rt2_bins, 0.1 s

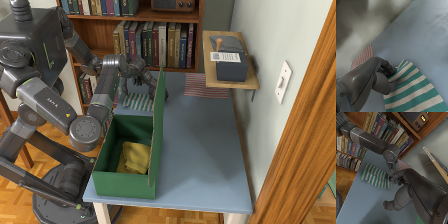R 367 33 953, 3 8 -100, 40 91 9, 65, tips 15 7 124, 21 87 125, 4 87 126, -13 87 121, -27 89 109. L 482 179 775, 2 0 -100, -99 15 -2, 24, tips 16 -30 123, 21 -69 125, 4 -70 124, -12 -68 121, -28 -70 109. Base. Camera 526 -984 1623, 1 78 -62, 100 0 1

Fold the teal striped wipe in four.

0 128 128 128 128 128 128 81 128 128 128 128 128 128 128 128 128 128 128 128 128 128 128 128 128 128 128 128 128 165 128 130 129 128 127 128 128 127 129 128 127 128 128 127 128 128 128 128
